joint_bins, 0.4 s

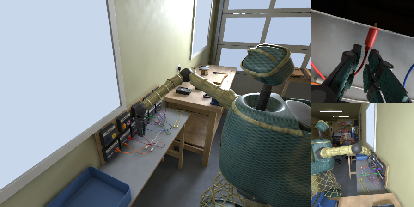R joints 105 39 60 100 -83 -67 70, 777 -176 60, 4 -1 -100, -23 -97 0, 16. Torso joints 622. Base. Camera 325 843 942, 27 -84 -48, -96 -29 -2

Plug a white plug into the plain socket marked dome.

133 134 132 142 128 122 108 36 128 128 128 128
